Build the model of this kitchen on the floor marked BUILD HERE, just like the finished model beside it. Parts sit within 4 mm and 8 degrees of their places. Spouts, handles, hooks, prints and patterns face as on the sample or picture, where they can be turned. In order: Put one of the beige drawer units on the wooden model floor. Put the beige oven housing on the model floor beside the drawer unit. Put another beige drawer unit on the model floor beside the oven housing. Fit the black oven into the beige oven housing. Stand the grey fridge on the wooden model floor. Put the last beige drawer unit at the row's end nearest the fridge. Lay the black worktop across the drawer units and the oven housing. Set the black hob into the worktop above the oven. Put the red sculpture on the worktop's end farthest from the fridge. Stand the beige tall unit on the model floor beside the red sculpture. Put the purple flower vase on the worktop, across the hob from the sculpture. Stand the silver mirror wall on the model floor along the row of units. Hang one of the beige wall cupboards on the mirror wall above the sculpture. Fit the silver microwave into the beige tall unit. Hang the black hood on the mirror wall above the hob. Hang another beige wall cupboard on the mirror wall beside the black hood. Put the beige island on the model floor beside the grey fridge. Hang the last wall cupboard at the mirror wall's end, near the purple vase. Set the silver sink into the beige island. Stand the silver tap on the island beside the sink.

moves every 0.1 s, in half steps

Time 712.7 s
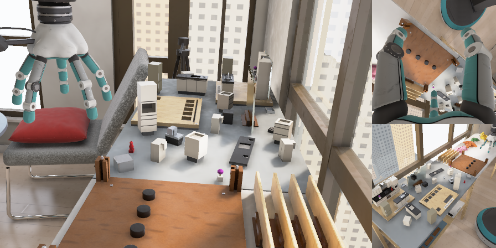C522 R443560419500600500535500594158t500410647i585472647m553573647r447573647l415472647e369430442

R496498499
Ri502499499l498499499
Ri510497495l490497495
Ri519494489l481494489
Ri518494489l482494489
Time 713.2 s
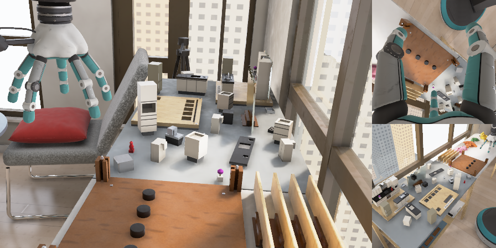C522 R443560420500600500535500594158t500410647i597468641m553573647r447573647l403468641e369430442

Ri516495489l484495489
Ri513496490l487496490
hold
hold
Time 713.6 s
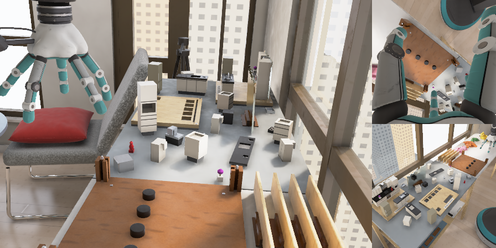C522 R443559420500600500535500594158t500410647i613463629m553573647r447573647l387463629e369430442

hold
R499502498
R498514500e500516500
R496530499e498532500
R496542499e500542500
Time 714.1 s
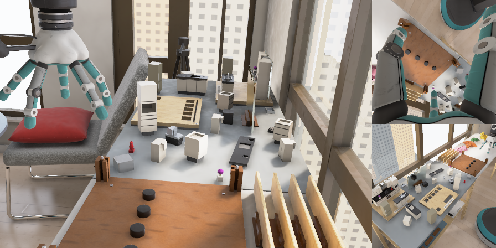C522 R443563420500600500535500594158t500410647i613463629m553573647r447573647l387463629e370434442

R496548499e505544497
R496546499e504542499
R496540499e500540500
R496538499e500540500
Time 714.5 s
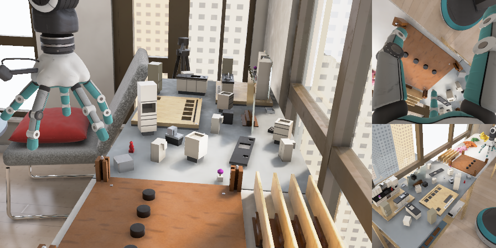C522 R443574420500600500535500594158t500410647i613463629m553573647r447573647l387463629e370443442

R498538500e500540500
R499538498e500540500
R499538498e500540500
R496536499e498540500
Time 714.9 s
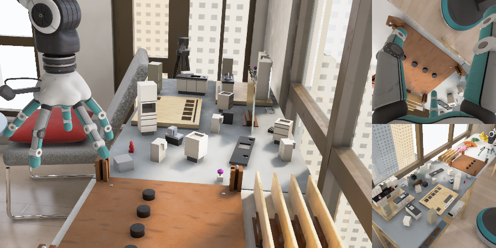C522 R443583419500600500535500594158t500410647i613463629m553573647r447573647l387463629e371452442

R496534499e496540501
R496526499e491538502
R498512500e493524502
R498502500
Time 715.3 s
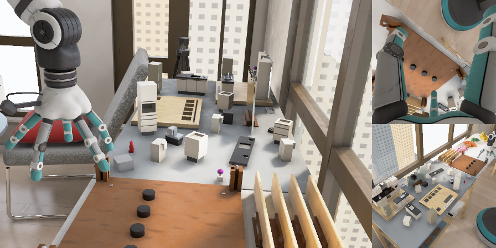C522 R443588420500600500535500594158t500410647i613463629m553573647r447573647l387463629e369459442

hold
hold
hold
hold
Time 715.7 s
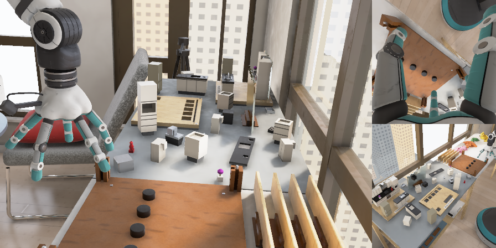C522 R443588420500600500535500594158t500410647i613463629m553573647r447573647l387463629e369459442

B501503500
B503509500
B505518500
B507528500
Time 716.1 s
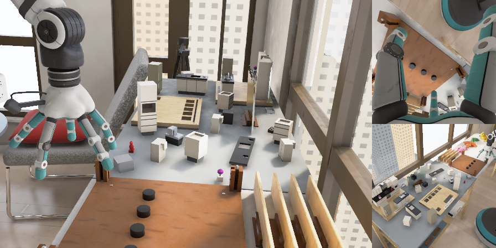C522 R445588422500600500535500594158t500410647i613463629m553573647r447573647l387463629e372459445

B510536500
B512543500
B514549500
B515555500
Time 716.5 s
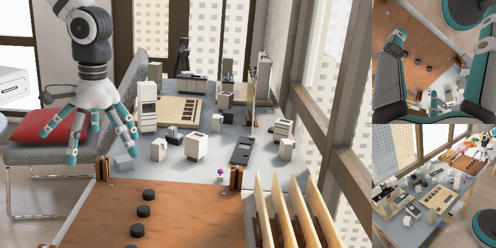C522 R456588438500600500535500594158t500410647i613463629m553573647r447573647l387463629e383459460

B517560500
B518563500
B518565500
B518567500
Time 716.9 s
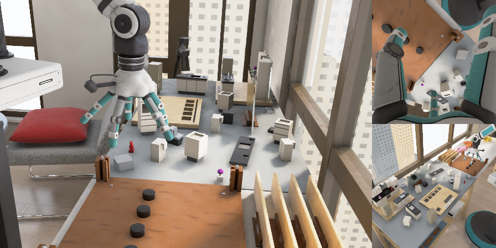C522 R473588460500600500535500594158t500410647i613463629m553573647r447573647l387463629e399459483

B519567500
B519566500
B518563500
R497498497 B516560500
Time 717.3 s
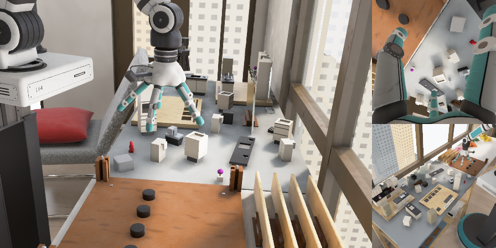C522 R491589485500600500535500594158t500410647i613463629m553573647r447573647l387463629e417459507

B515556500
B514550500
B512543500
B510536500
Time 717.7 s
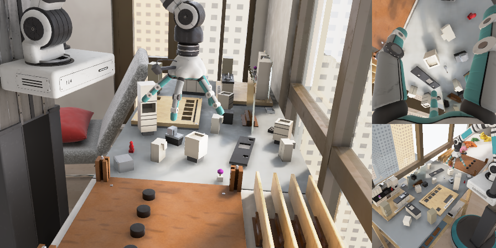C522 R505588503500600500535500594158t500410647i613463629m553573647r447573647l387463629e431459526

B508529500
B506521500
B503512500
hold
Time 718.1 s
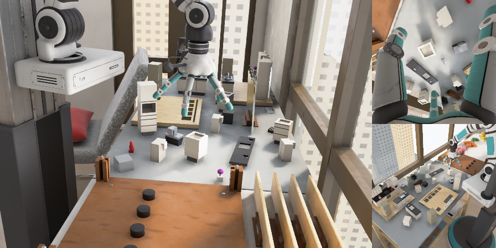C522 R511588511500600500535500594158t500410647i613463629m553573647r447573647l387463629e437459534

hold
hold
hold
hold
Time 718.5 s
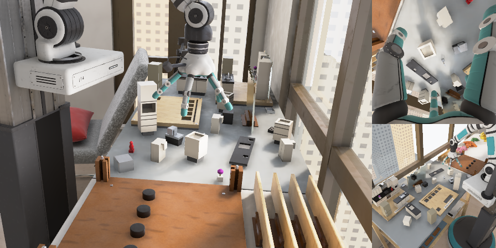C522 R510588511500600500535500594158t500410647i613463629m553573647r447573647l387463629e437459534

hold
hold
hold
hold
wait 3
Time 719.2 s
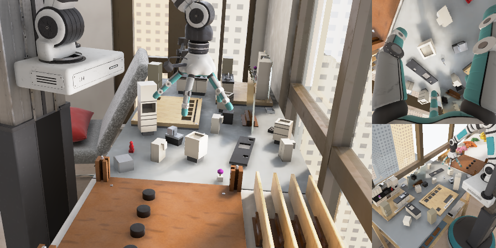C522 R511588511500600500535500594158t500410647i613463629m553573647r447573647l387463629e437459534

hold
R494496499
hold
hold
hold
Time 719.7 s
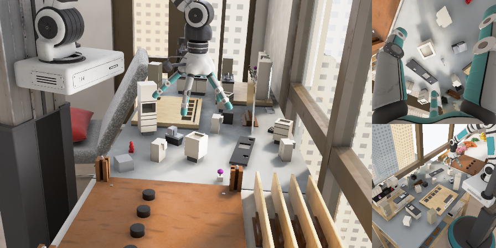C522 R510588511500600500535500594158t500410647i613463629m553573647r447573647l387463629e436459534

R499506496500504500500t500502500m499499500r501499500
R499512494500506500500t500505500m497496500r503496500
R498514491500506500500t500508500m495493500r505493500
R498514491500508500500t500510500m494492500r506492500
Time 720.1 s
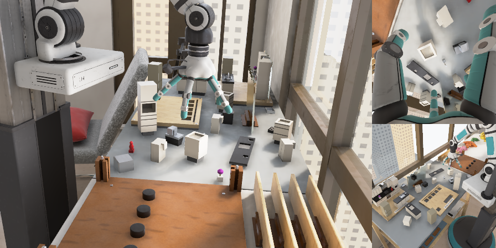C522 R511591510500600500538500592154t500415647i613463629m550569647r450569647l387463629e438460533

R498514491500508500500t500510500m494491500r506491500
R500514492500506498500t500508500m494491500r506491500
R500514492500506498500t500506500m494491500r506491500
R500514492500508500500t500505500m494491500r506491500
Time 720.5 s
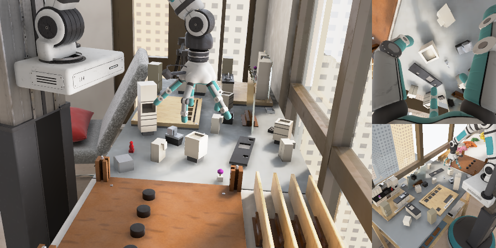C522 R511594509500600500543500590129t500426647i613463629m542558647r458558647l387463629e441461532

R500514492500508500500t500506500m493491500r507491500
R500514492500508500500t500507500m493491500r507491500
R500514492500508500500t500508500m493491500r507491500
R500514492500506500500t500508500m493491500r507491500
